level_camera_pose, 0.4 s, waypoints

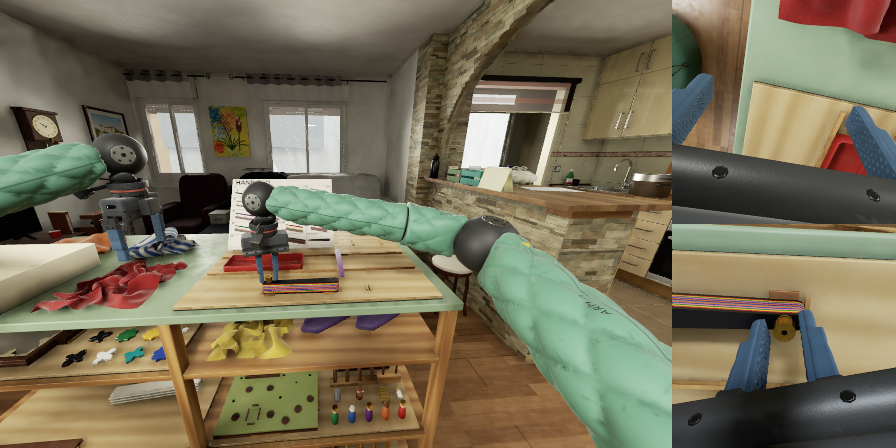R -179 308 535, 0 100 0, -94 0 -34, 25. L -463 207 504, 0 100 0, -8 0 100, 110. Camera 372, 0 29 96, 100 0 0
R455577384500600500406500466025 L384552376500600500492500600110

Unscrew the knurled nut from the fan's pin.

R455577384501600500414500552025
